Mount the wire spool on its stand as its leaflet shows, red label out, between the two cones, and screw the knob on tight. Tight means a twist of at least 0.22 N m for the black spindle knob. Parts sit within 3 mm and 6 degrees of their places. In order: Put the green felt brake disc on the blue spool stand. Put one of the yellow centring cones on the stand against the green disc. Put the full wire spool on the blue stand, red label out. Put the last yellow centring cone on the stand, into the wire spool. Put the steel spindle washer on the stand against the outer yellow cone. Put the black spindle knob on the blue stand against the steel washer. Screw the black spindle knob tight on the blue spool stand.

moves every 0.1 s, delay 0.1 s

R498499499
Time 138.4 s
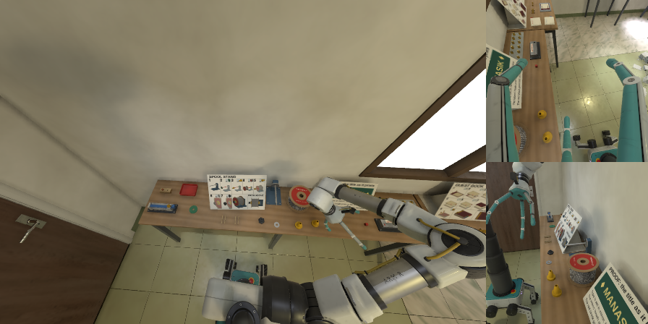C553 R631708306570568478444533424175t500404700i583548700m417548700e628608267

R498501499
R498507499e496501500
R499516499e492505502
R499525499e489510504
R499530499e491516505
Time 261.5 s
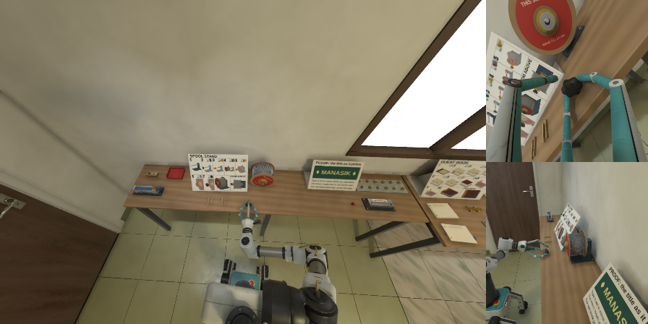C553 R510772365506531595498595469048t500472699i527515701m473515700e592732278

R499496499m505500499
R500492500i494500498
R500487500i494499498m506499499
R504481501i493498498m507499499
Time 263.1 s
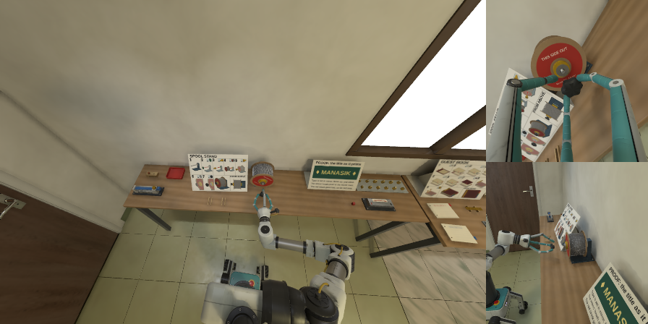C553 R534750374505531595498595469046t500472699i527514700m474514700e614716276

Rm512498498
hold
Ri488498498
R499499500
R499499504i487498498m513498497
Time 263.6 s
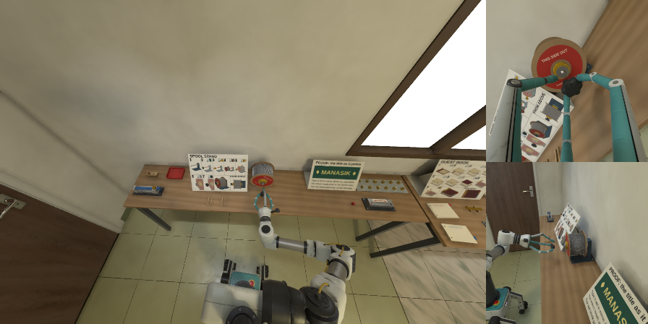C553 R535750374505531595498595469046t500472699i527514700m474514700e615715276

R499498509
R500497517501500499500
R500497523i486498497
R501498525501499499500m514497497e499493511
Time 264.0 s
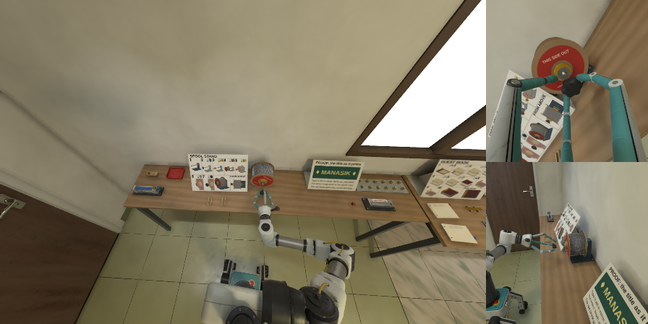C553 R535749379505531595499595469046t500472699i527514700m474514700e614715278

R500498523501499500500i485498497e499493510
R500498519
R499498514i485498496
R500498512i484498496
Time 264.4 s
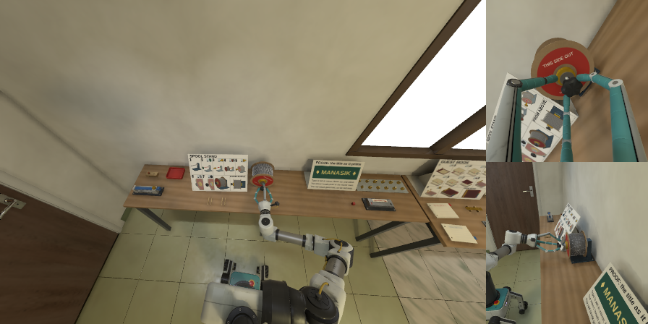C553 R535749386504530595499595470046t500472699i526514700m474514700e613713281

R500498511m515498496
R500499510500500501500
R500499509500500503500m516498496
R501499506500500508500i484497496
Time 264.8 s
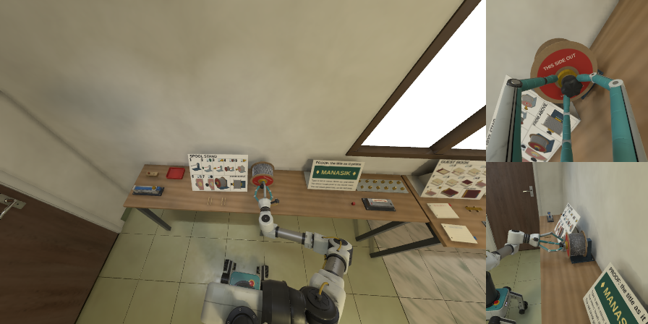C553 R535749390504530595498595470046t500472699i526515700m474514699e612713282

R502499504501500513500
R502499501501500518500m517497496
R503499500502500519500i483497496
R502499500501500517500
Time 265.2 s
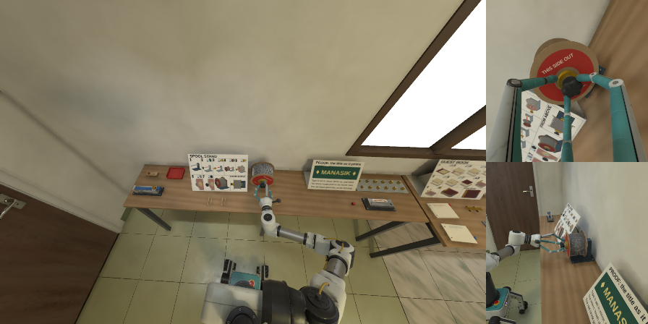C553 R536749391499530596481594471046t500472699i526514699m474516699e614713279

R502499500501500513500m518495496
Rm518494496
Ri482498496
hold
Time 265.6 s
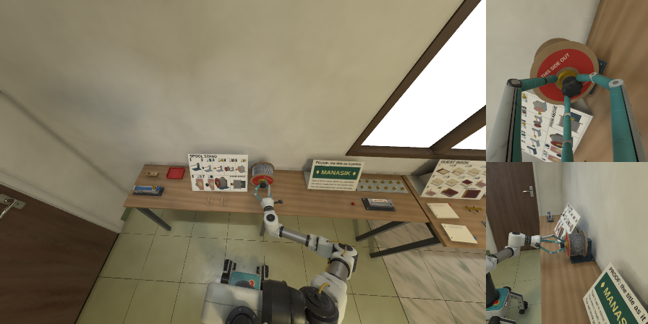C553 R536749391496529596471591471046t500472699i526514699m474516700e615714276

Rm519493496
hold
Rm520492495
Rt500493500i488501497m514495496
Rt500491500i491503497m510497496
Ri492504498m509498497
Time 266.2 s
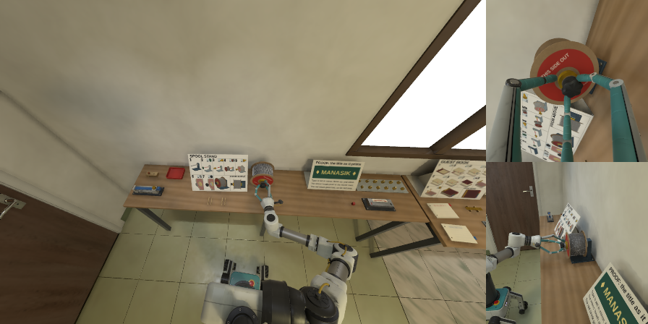C553 R536749391495529596471591471052t500465699i526516699m473516699e616714276

Ri493503498m508498497
Ri494503499m508498498
Ri496502499m507499498
Ri497502499m506499499
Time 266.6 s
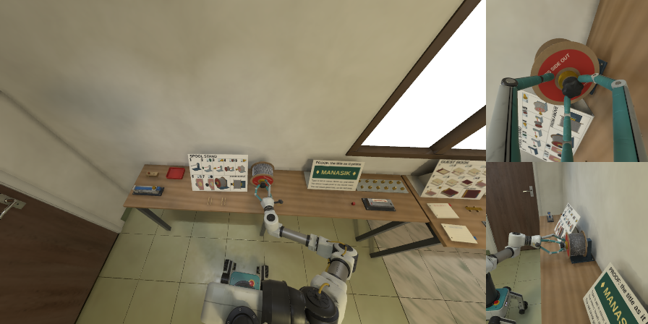C553 R536749391495528596471591471055t500463699i527518698m473517698e616714276

Ri498502499m504500499
R498500498502500499500i498502500m503500500
R498502498504501496500i499502500
R497504497508502492500i500502501m502501500
R496507497511502487500i501501501m501502500
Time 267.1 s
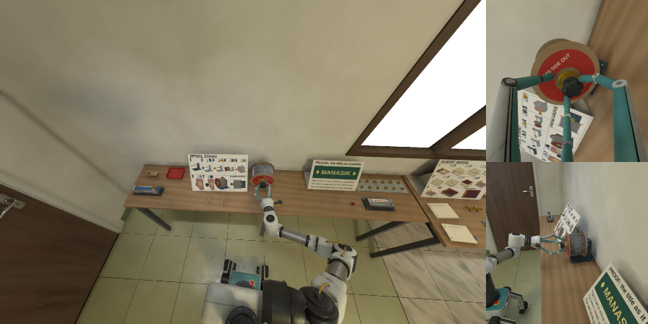C553 R536749391497525597474593475056t500463699i527520698m472516698e614715276

R496508497514503484500i502501501m500503500e485513504
R496509496516503482500i504499500m500503500e482514506
R495508496516503483500m499501501
R495506497514503485500i503499500m496500501
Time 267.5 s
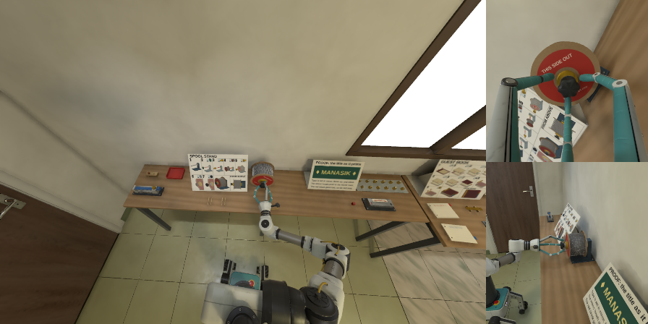C553 R536751390504509600491599491059t500463699i531519699m472519699e609720278

R496504497510502490500
Rm497500500
hold
R499499499501500499500
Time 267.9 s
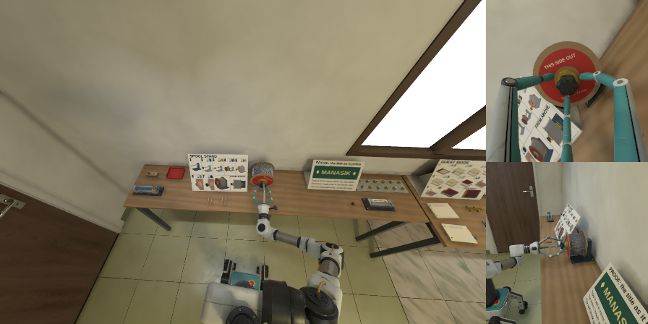C553 R535752389506500600500600500062t500463699i532519699m468519699e606722278

hold
hold
R499499500499500479500t500502500i498499500m502499500
R499499500497500458500t500504499i495497499m505497499
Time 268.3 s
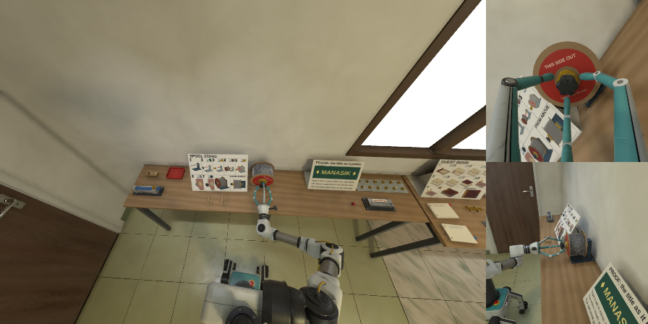C553 R535752389506500600504600500061t500463699i532519699m468519699e606722279

R499499500496500441500t500502500i499499500m502499500e503486514
R499499499496500435500t500503500i497498500m504498500
R499498499497500433500t500499501i501501501m499500501
R499499499496500432500e502483517
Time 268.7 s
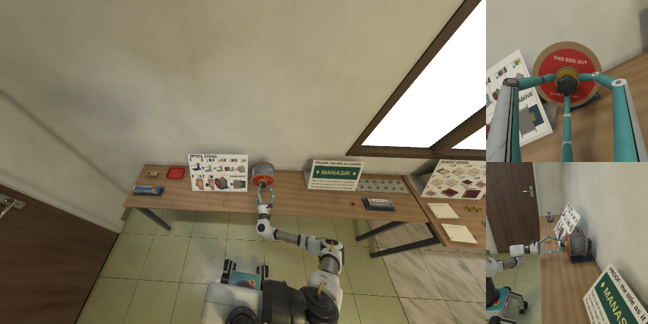C553 R535752389505500600566575497053t500466699i529517699m472517699e606718283

R499499499496500432500i502501500m498501500
R499498500496500432500
R499499499496500432500e501482518
R499499499497500435500
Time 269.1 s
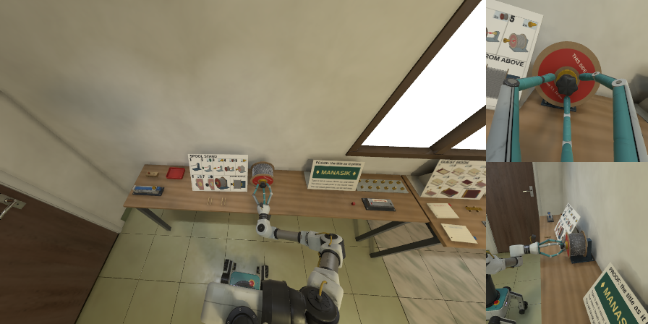C553 R535752389505500600599509495057t500465700i530518699m470517699e606713289

R500499499497500453500
R500499499498500473500
hold
R499499499500500496500
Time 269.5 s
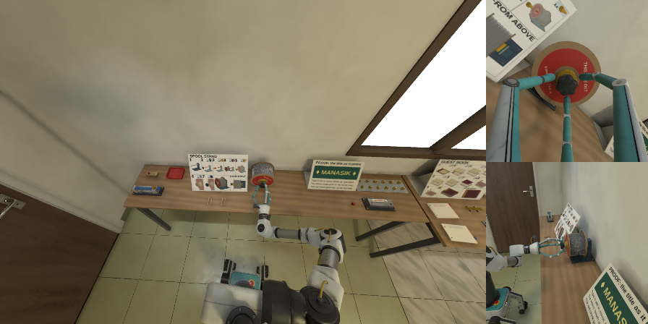C553 R535752389505500600595468495057t500465700i530518699m470517699e606710292

hold
hold
R499498499500500501500t500506500i496497500m505497500
R499499499500500502500t500511500i491494500m509495500
Rt500505499i495497499m505497499
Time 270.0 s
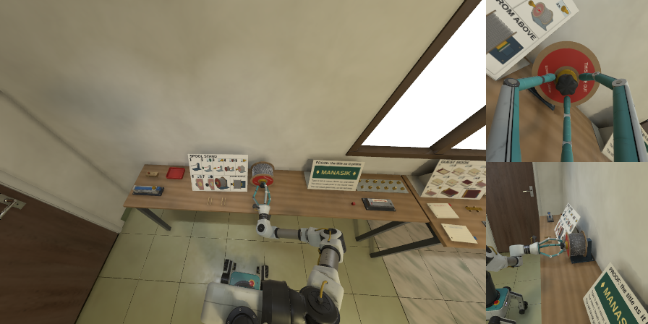C553 R535752389505500600595468495051t500469700i528516699m473516699e606710292

R499499500500500502500t500513496i484491495m516491495
R499499500500500503500t500522493i474485491m527484490
R499499499501500506500t500527491i468482487m533480486
R499498499502500524500
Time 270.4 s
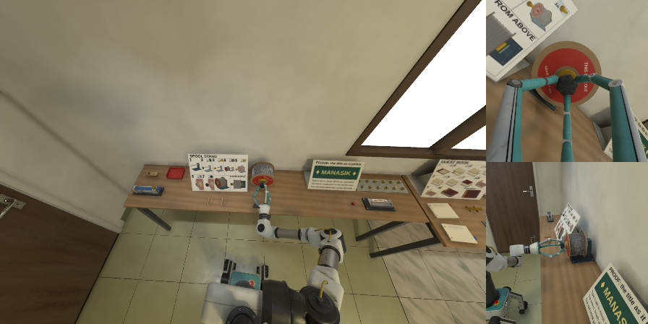C553 R535752389505500600596471495039t500474698i522513698m478513698e606710291

R499498499503500544500e502510489
R499498498503500560500t500525492
R499498498504500567500
R499498498504500570500e501515482
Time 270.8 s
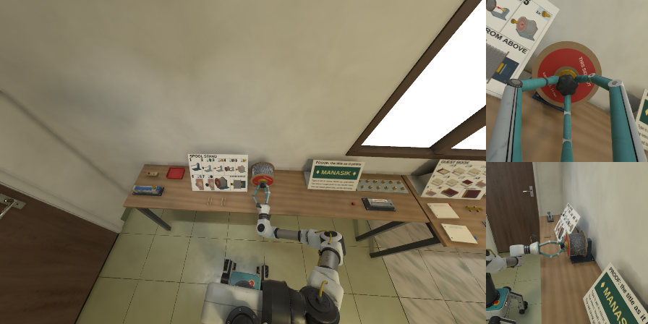C553 R535752389505500600598518495038t500475698i522512698m478514698e607714287

R499498498504500571500
R499498499504500571500
R499498498504500571500e499515483
R499499498505500571500
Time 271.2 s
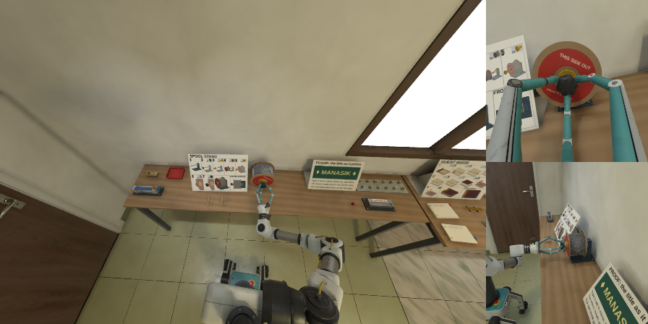C553 R535752389505500600557582497038t500475698i522513698m478514698e606719281

R499499498505500571500
R499498498504500571500m531478486e498513484
R499498498504500571500
R499498498504500571500
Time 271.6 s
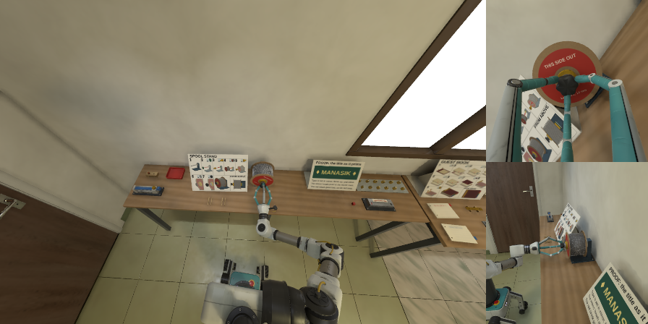C553 R535752389505500600481598501038t500475698i522513698m478514698e606724276

R499498498504500571500e497512484
R499498498504500571500
R499498498504500571500
R499498498504501571500e495511485
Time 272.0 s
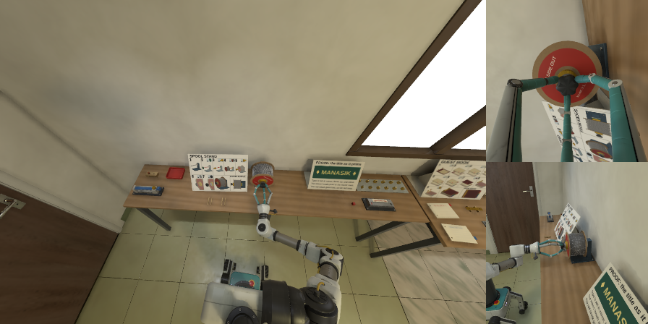C553 R535752389505501600417556504038t500475698i522513698m478514698e604728271

R499498498504501571500
R499498498505500571500
R499498498505500571500e495511485
R499498498505500571500
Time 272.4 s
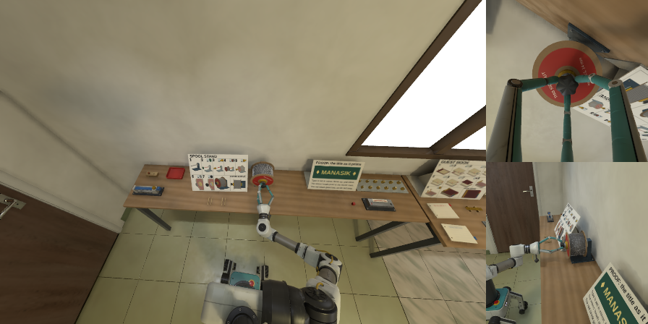C553 R535752389505501600402480505038t500475698i523512698m478513698e602732266

R499498498504500572500e494509487
R499498498504500572500
R499498498504500571500
R499498498504500571500e493509486
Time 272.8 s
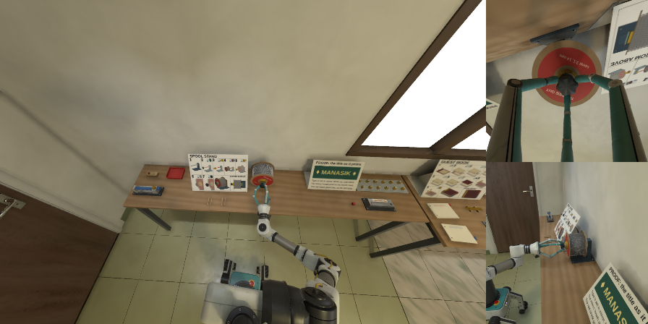C553 R535752390505500600446416503038t500475698i523512698m478513698e600735261

R499498498504500571500
R499498498504500571500e493508488
R499498498504500571500t500525492i467484487m530478487
R499498498504500571500
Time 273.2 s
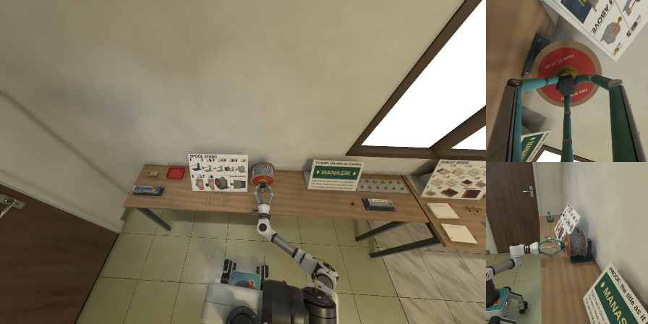C553 R536752390505500600522402499038t500474698i523512698m478513698e597738257

R499498498504500568500e492508488
R500498498503500549500
R499498498502500528500
Ri469483488
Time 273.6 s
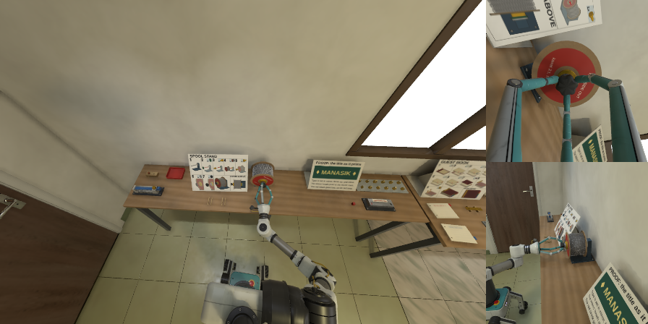C553 R536752390505500600578437497038t500474698i522512698m478512698e594740254

hold
hold
hold
hold
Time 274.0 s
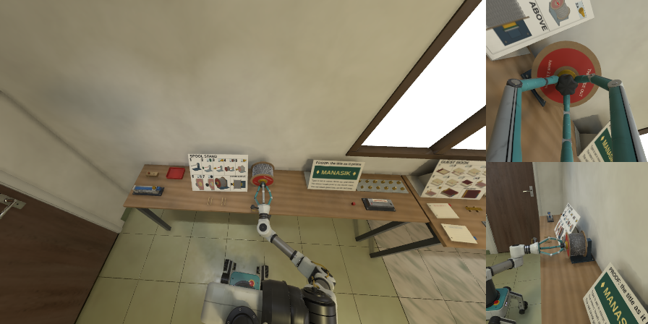C553 R536752390505500600582442496039t500474698i522512698m477512699e594741254

R499498497500500499500t500513497i484491495m516489495
R499498498500500498500t500501500i500500501m500500501
R499498498500500497500t500499500i501501500m499500500
R499499499500500493500t500499500i501501500m499501500
R499499500499500476500t500499499i501501499m499501499
R499499500498500456500t500499500i502501500m499501500e508494509
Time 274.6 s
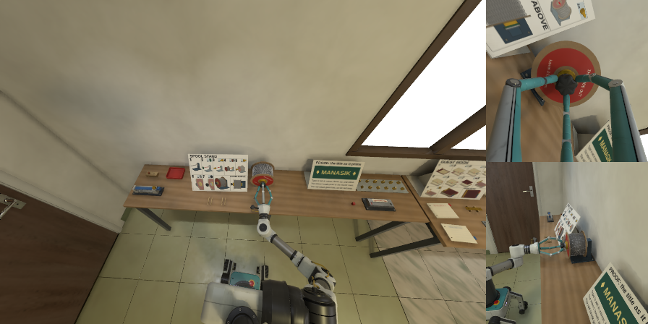C553 R536752390505500600576435496044t500471699i524514698m475513699e594740255

R499499500497500440500t500495500i505503500m496503500
R499498500496500432500t500494501i505503501e511490513
R499499499496500430500t500496501m496503501
R499498499496501429500i502501501e511489514
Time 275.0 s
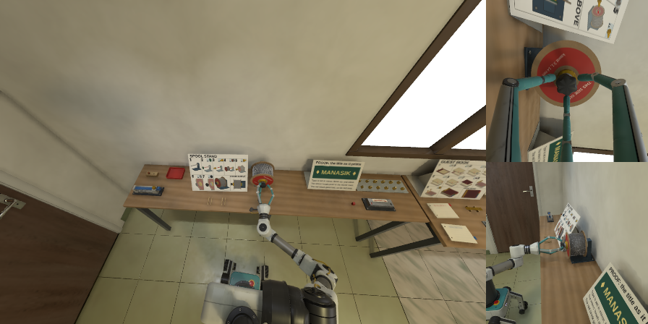C553 R536752390505500600517401499055t500465699i529517699m471516699e597738258

R499499499496500429500m499501500
R499498500496500428500
R499499499496500428500e510489514
R499499499496501428500
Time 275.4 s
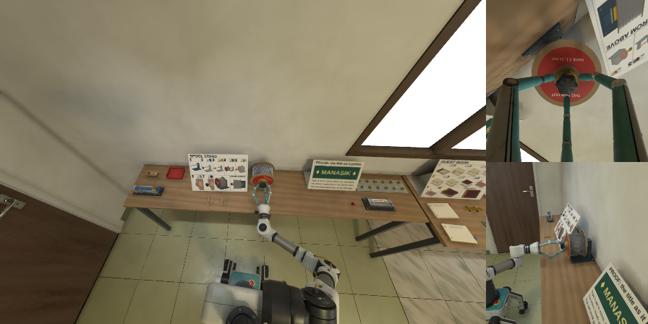C553 R536752390505500600441419503057t500465700i530517700m470517699e600734263

R499499499496501429500e508488515
R498499499496500429500
R499498500496500429500
R499499499496500428500e508487516
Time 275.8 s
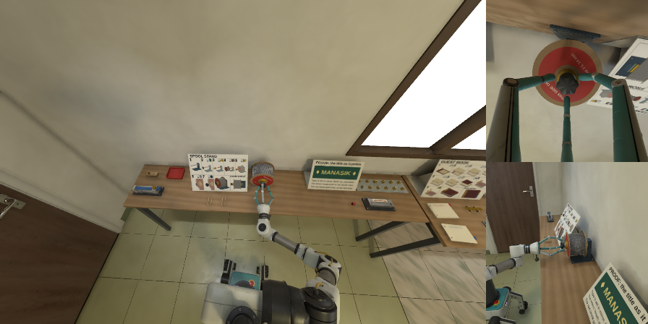C553 R535752390505500600401485505057t500465700i530517700m470517699e602731267

R499499499496500428500
R499499499496500428500
R499499499496500429500e506487516
R499499499496501429500
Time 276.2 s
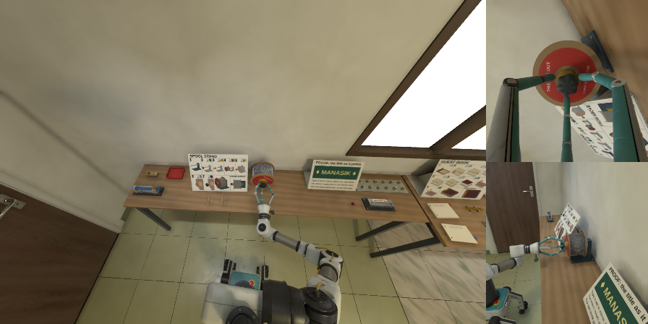C553 R535752390505500600420560504057t500465700i530517700m470517699e604727272

R499498500496501429500
R499499500496500429500e504485517
R498499499496500429500
R499499499496500428500
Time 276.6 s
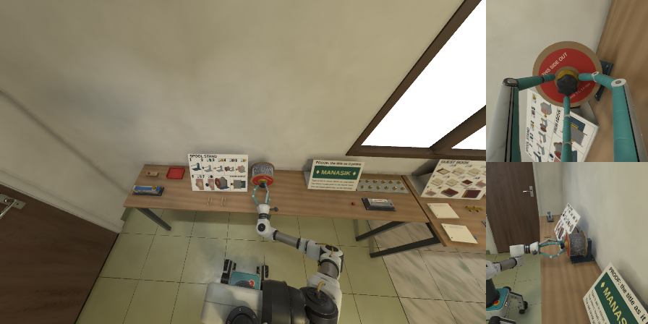C553 R535752390506500600487599501057t500465700i530517700m470517699e605723277

R499499499496500428500e504484517
R499499499496500428500
R499499500496500429500
R499499499496500429500e502483518
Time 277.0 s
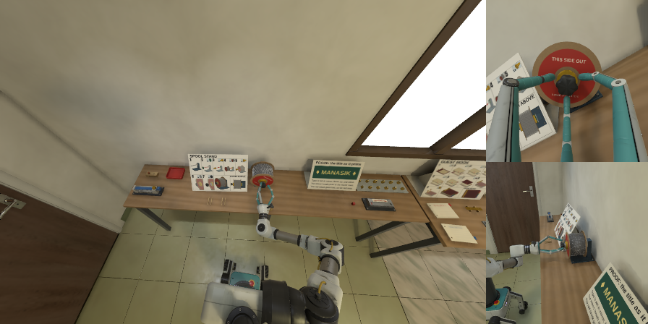C553 R535752390505500600562578497057t500465700i530517700m470517699e606718283

R499498499496500429500
R499498499496500429500
R499499500496500429500e500481519
R499499499496500432500
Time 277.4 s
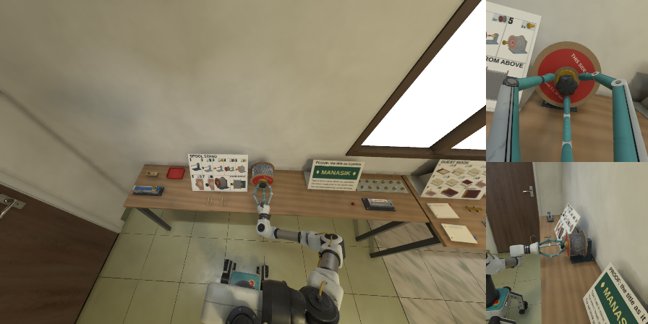C553 R535752390505500600599511495057t500465700i530517700m470517699e606713289

R499499500497500450500
hold
hold
R499499499500500496500
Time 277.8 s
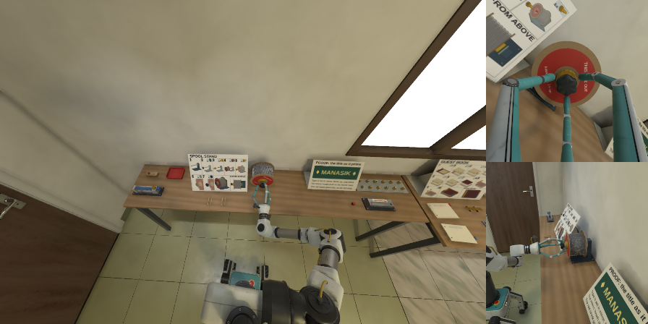C553 R535752390505500600595469495057t500465700i530517700m470517699e606710292

hold
hold
hold
R499498499500500501500t500506500i495497500m505498500
R499498499500500502500t500511500i491495500m509495500
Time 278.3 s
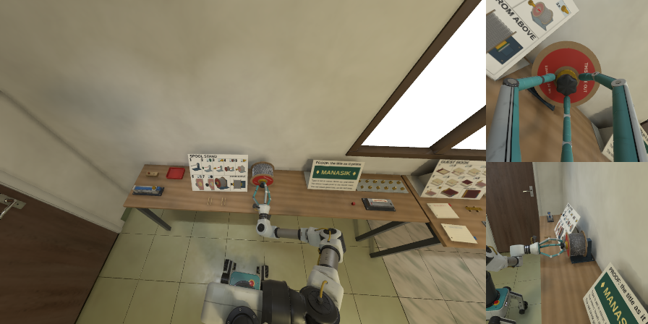C553 R535752390505500600594468495054t500467700i529517700m471517699e606710292

Rt500506499i491495498m508495499
R499499499500500502500t500501500i499499500m500499500
R499499499500500503500t500507498i492496498m508495498
R499499499500500506500t500519495i479489493m521488493
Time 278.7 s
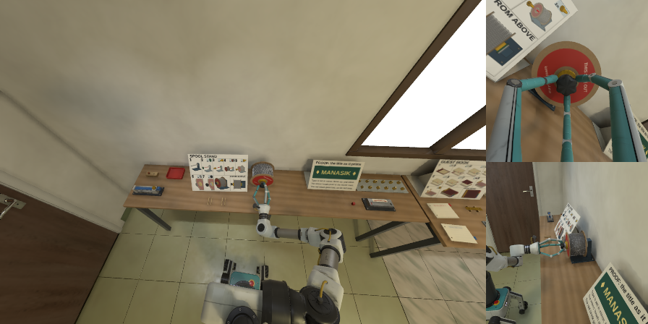C553 R535752390505500600595470495043t500472699i524513699m476514699e606710292

R499499499502500524500t500528491i467482487m533481487
R499499499503500544500t500529491i465481486m534479486
R500499499504500560500t500527491m533478486e502514485
R500499499504500567500m533476486
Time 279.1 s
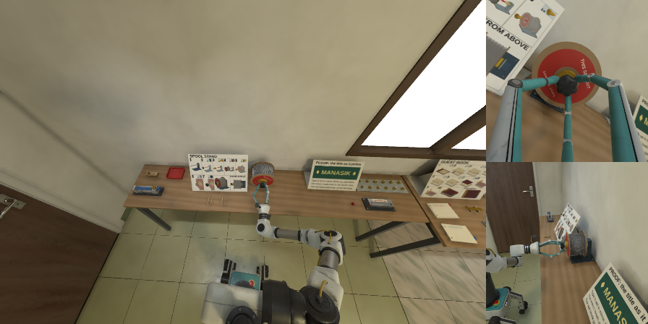C553 R535752390505499600600508495039t500475698i522511699m478515699e606713289

R499499499504500570500i466483486
R499499498504500571500
R499499498504500571500e500514483
R499499498504500571500
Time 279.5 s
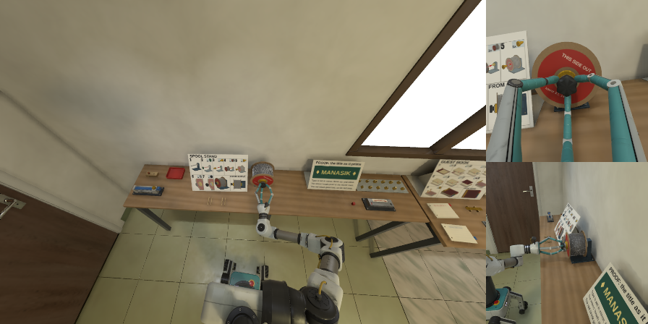C553 R536752390506500600565576496039t500475698i522512699m477515699e606718283

R499499498504500571500i465484486m533476485
R498499498504500571500
R498499498505500571500e498513484
R498499498505500571500m532476486
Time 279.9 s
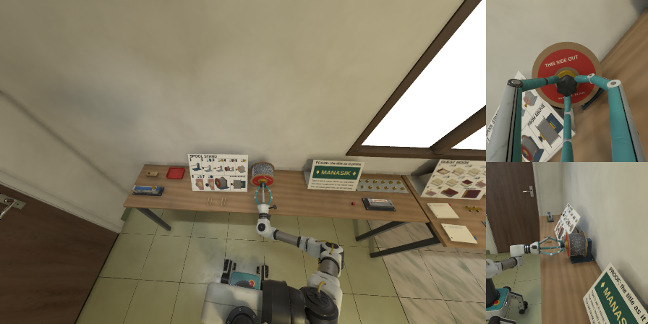C553 R536752390506501600491600500039t500475698i521512699m477515699e605723277

R498498498505500571500
R498498498504500571500
R498497498504500571500e497512485
R498497498505500571500
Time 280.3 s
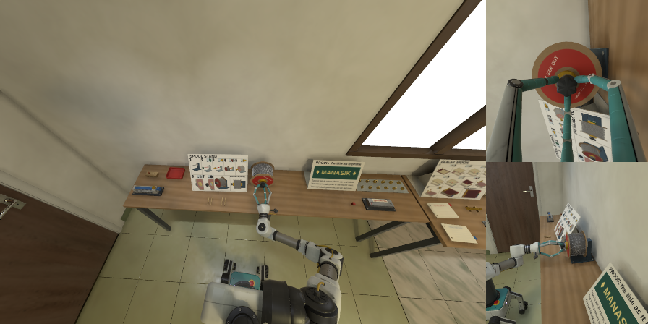C553 R536753390506501600423564504039t500475698i521513699m477515699e604727272

R498497498505500571500
R498497498505500571500t500526492i466484486m532475485e495510485
R498496498504500571500
R499496498504500571500
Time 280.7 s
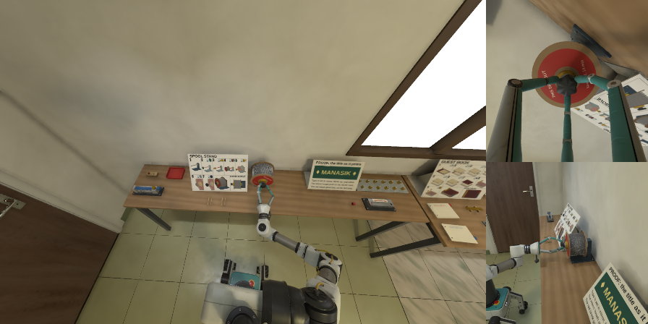C553 R535753390505501600401490505039t500475698i521512699m477515699e602731267

R499496498504500571500e494510486
R499496498505501571500e494510487
R500496498505501572500e494509487
R500496498505501572500e493509487
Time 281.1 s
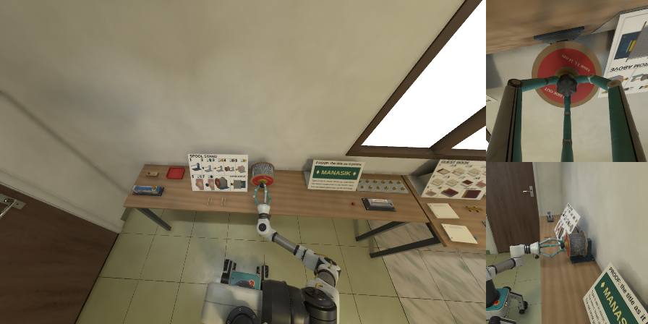C553 R535753390505501600438422504039t500475698i521512699m477515699e600734262

R500496498505500571500
R501497498504500571500i465485486m532474485
R501497498504500571500e493509486
R501497498504500571500
